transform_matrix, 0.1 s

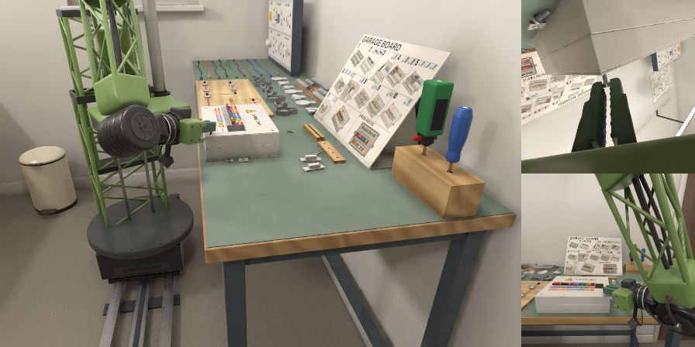R 767 10 89, -32 92 -22, -94 -33 0, 8. Base. Camera 1517 -392 377, -72 53 -45, 59 81 0
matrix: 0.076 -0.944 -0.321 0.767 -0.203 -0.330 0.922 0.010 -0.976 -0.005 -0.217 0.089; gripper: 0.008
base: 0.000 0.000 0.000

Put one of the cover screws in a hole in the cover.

matrix: 0.075 -0.944 -0.322 0.767 -0.212 -0.330 0.920 0.010 -0.974 -0.001 -0.225 0.091; gripper: 0.000
